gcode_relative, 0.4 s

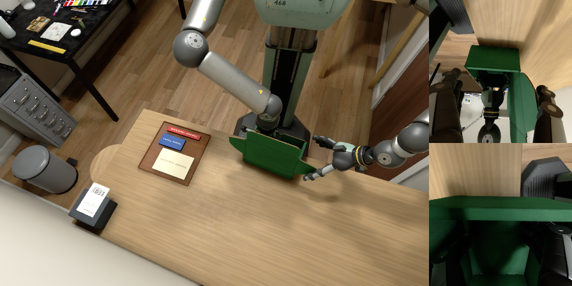R 437 -15 840, -1 0 -100, -100 6 1, 78, tips 0 -49 145, 23 46 146, 0 46 146, -23 46 146. L 489 166 954, -11 -68 -73, 99 -16 0, 126, tips 0 76 145, 23 -76 146, 0 -76 146, -23 -76 146. Base. Camera 915 12 1774, -43 -22 -88, -29 95 -9

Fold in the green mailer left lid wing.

T1 G91 G1 X0.0 Y0.0 Z0.0 A0.0 B0.0 C0.0 S76.8
T2 G91 G1 X-8.4 Y1.8 Z-0.7
T2 M100 (middle) 0.0 1.6 0.1
